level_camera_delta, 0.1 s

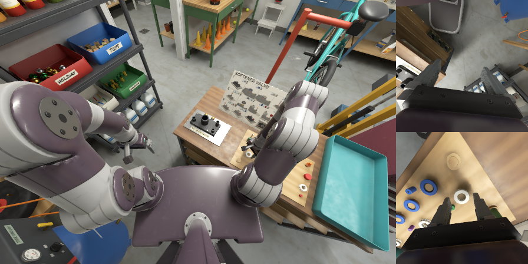R 331 810 294, 0 100 0, -46 0 89, 52. L -257 577 221, 0 100 0, -100 0 -3, 94. Base. Camera 858, 0 88 48, 100 0 0

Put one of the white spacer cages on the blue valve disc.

R500514500500500500500 L500500500 B500500500
